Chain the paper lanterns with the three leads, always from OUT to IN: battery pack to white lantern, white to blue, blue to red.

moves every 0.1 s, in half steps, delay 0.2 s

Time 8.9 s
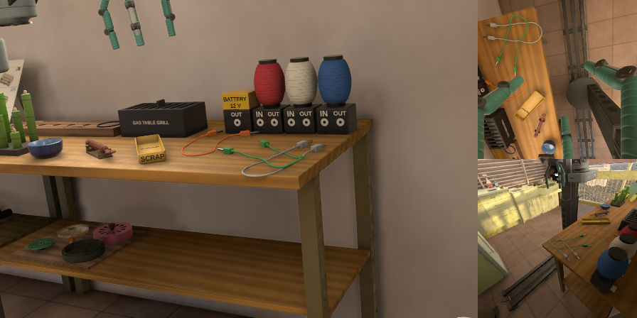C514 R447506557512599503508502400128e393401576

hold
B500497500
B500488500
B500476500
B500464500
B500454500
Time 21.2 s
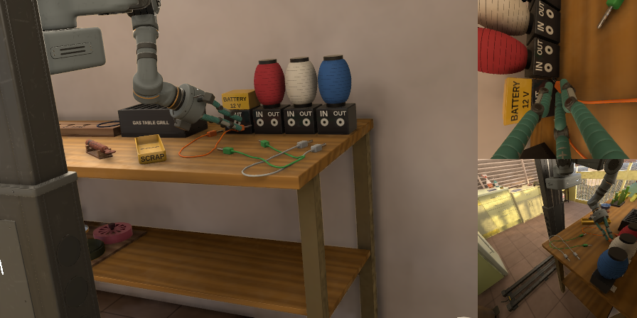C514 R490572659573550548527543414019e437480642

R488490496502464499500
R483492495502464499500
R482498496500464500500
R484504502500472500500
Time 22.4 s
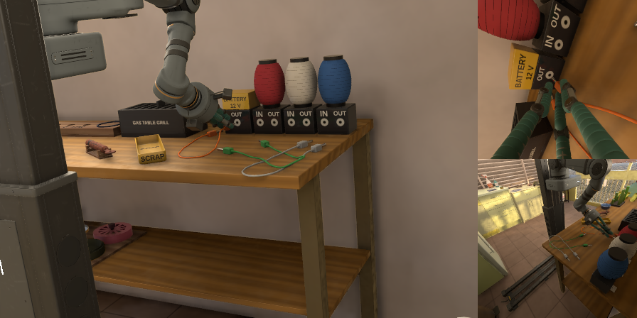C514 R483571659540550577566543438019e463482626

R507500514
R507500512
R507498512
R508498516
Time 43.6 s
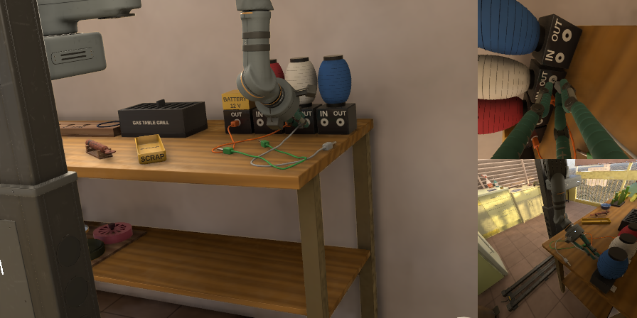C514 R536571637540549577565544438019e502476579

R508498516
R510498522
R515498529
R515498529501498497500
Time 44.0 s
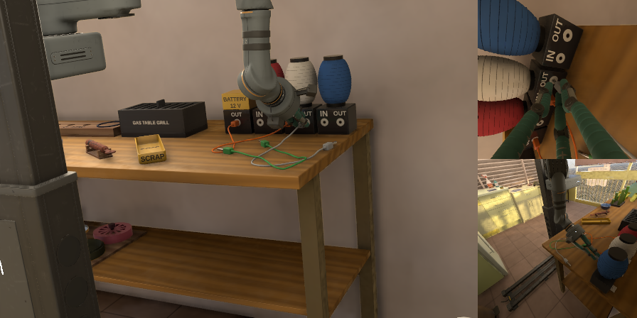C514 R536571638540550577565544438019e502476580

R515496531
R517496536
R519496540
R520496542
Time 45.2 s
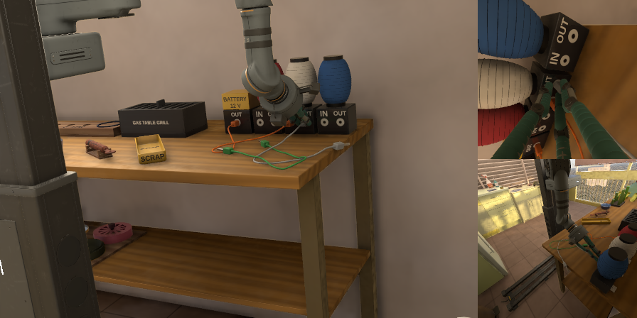C514 R538571641540551576564544437019e501475583

R500500500
R497500499
hold
hold
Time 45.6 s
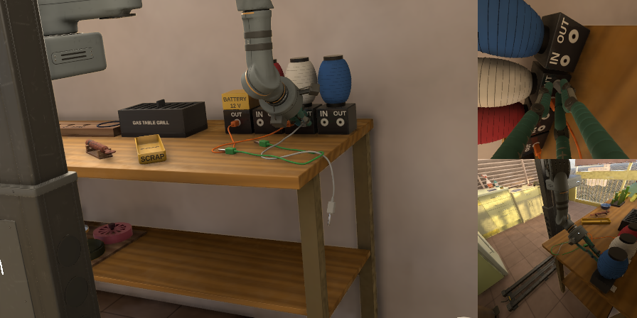C514 R538571641540550577566543438019e502476582

R499500498500500500500
R499500498500500500514
hold
hold
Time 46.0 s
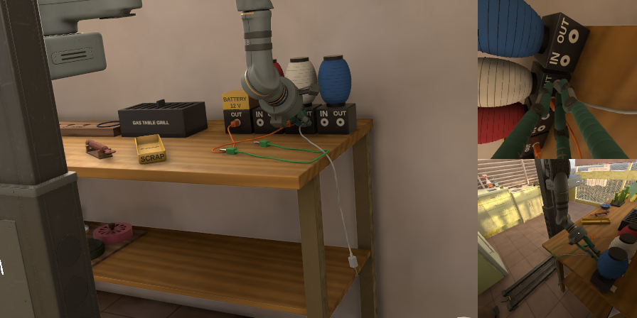C514 R538571641540549577566543438019e501476582

hold
hold
hold
hold
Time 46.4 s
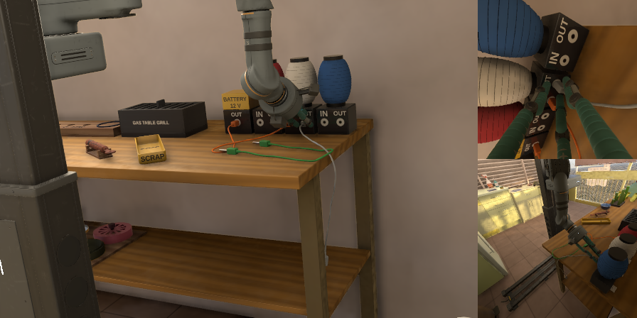C514 R538571641540550577565543438033e502476582

hold
hold
hold
hold
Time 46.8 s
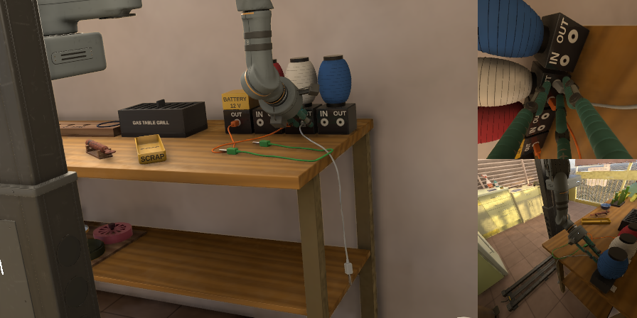C514 R538571641540549577566543438033e502476582

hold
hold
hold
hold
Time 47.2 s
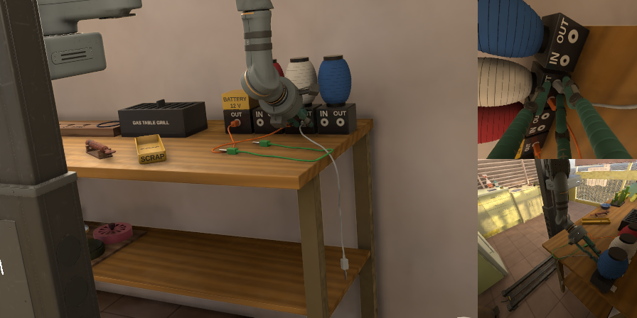C514 R538571641540549577566543438033e502476582

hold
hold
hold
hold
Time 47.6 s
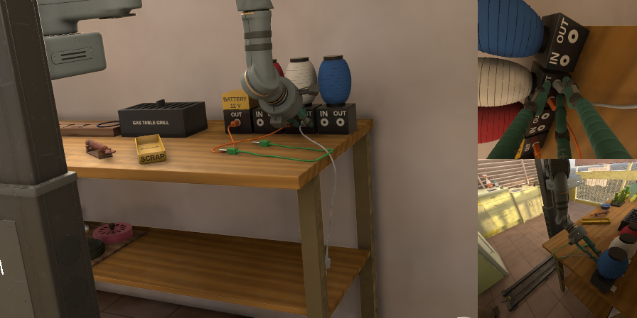C514 R538571641540549577566543438033e502476582

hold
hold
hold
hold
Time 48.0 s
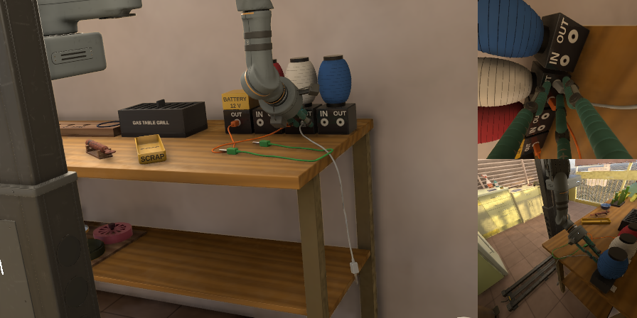C514 R538571641540549577566543438033e502476582

R493486488
R488472473
R484468450500502500500
R481474430499504503500
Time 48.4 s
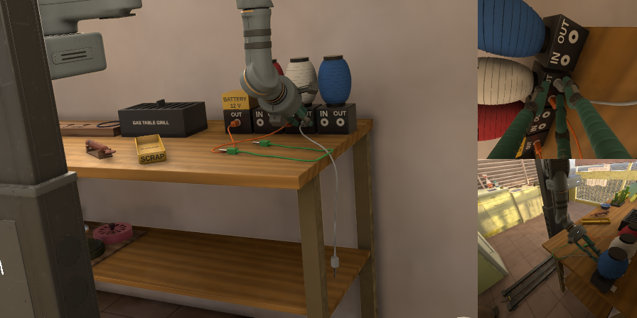C514 R537569639540550577565543438033e502475581

R484486414497508503500
R487498407495510504500
R490502403493514505500
R490504402492516507500
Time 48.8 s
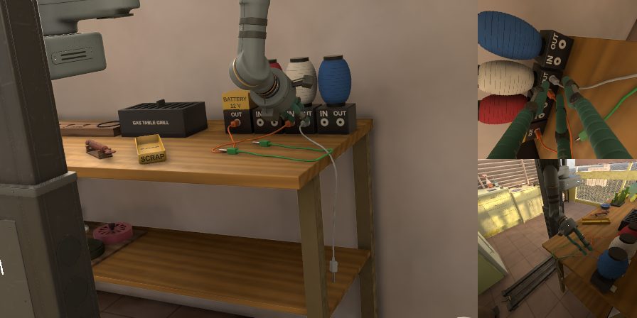C514 R533564623543552574562543434033e504468572

R490506402492516507500
R488508404491514505500
R490516414493512505500
R491522429495510504500
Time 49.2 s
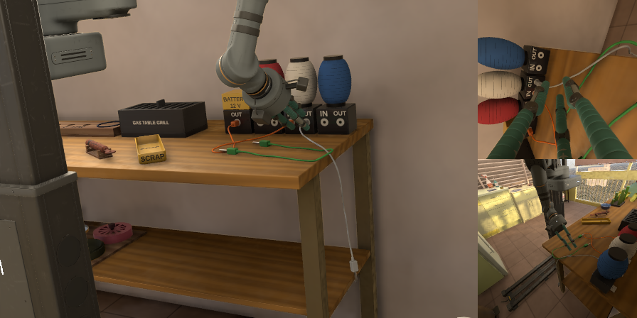C514 R531565602549558565552541425033e506465559

R494524449497506503500
R497520467498504501500
R498512484
hold
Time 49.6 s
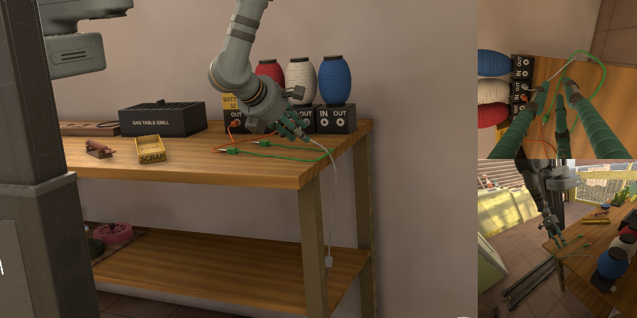C514 R529570588552561560546540420033e506467547

hold
hold
hold
hold
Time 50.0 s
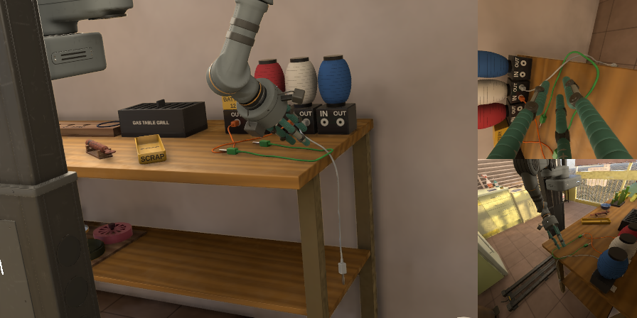C514 R529571586552561559545539420033e506469545

hold
hold
hold
hold
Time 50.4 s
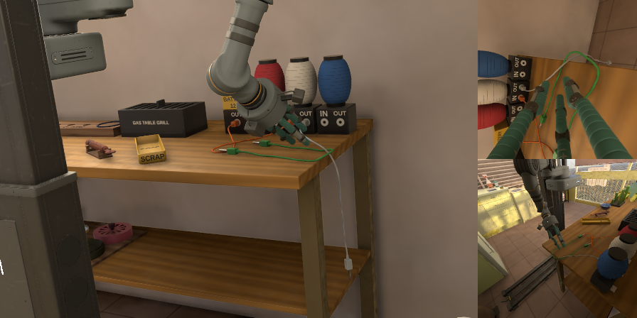C514 R529571587552561559545539420033e506469545

hold
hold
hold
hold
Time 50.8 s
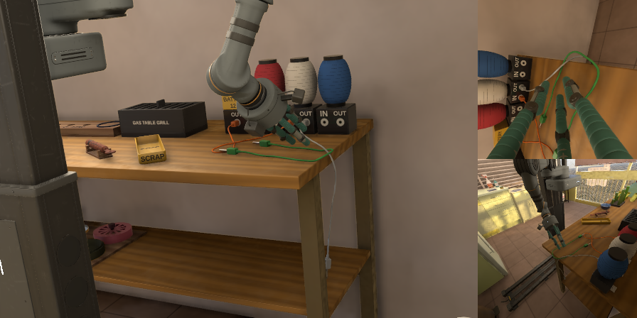C514 R529571587552561559545539420033e506469545

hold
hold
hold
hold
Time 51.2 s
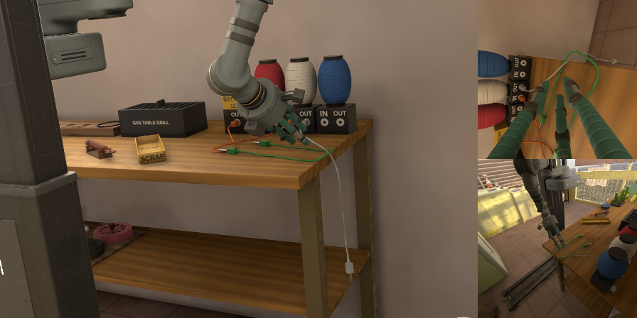C514 R529571587552561559545539420033e506469545

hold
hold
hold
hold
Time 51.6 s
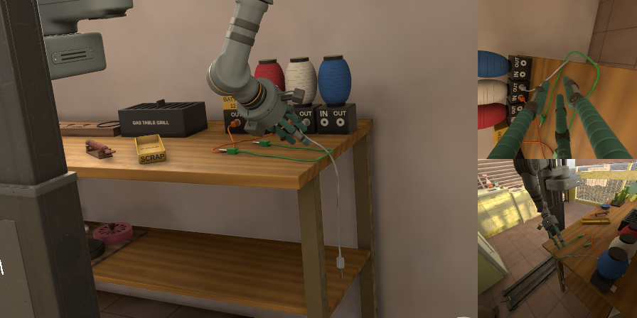C514 R529571587552561559545539420033e506469545

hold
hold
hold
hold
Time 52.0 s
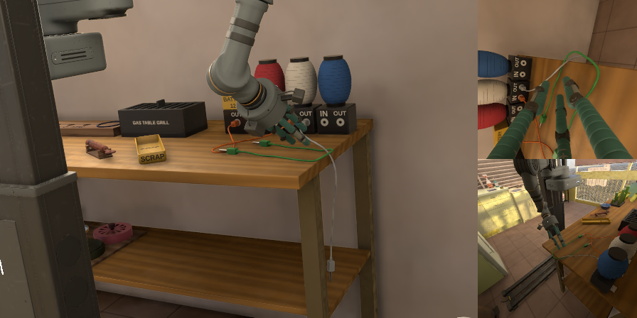C514 R529571587552561559545539420033e506469545

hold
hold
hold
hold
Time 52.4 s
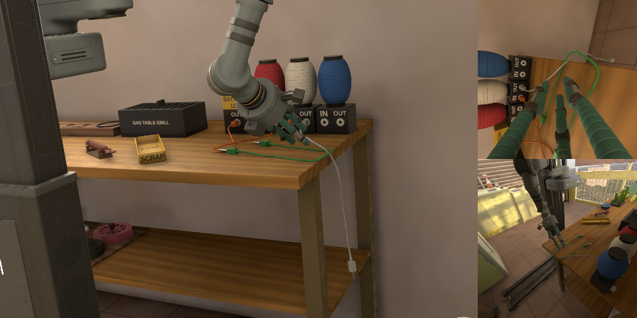C514 R529571587552561559545539420033e506469545

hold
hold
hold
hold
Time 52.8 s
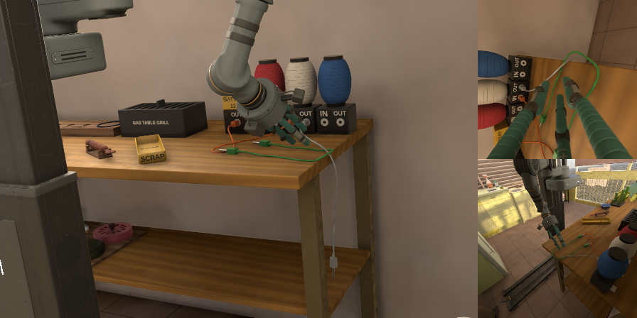C514 R529571587552561559545539420033e506469545

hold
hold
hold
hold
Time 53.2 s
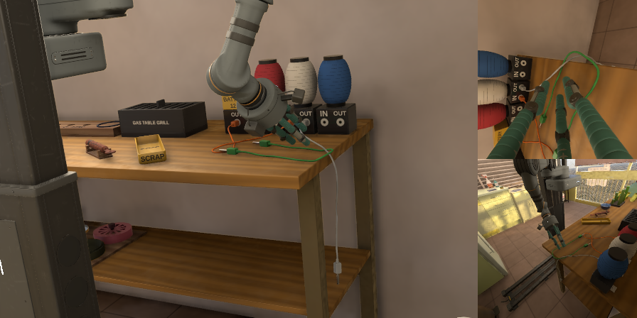C514 R529571587552561559545539420033e506469545

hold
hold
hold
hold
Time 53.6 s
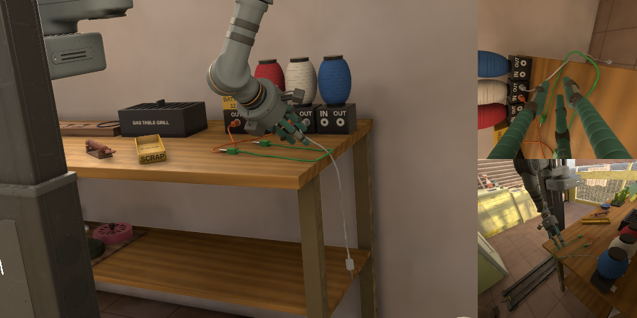C514 R529571587552561559545539420033e506469545

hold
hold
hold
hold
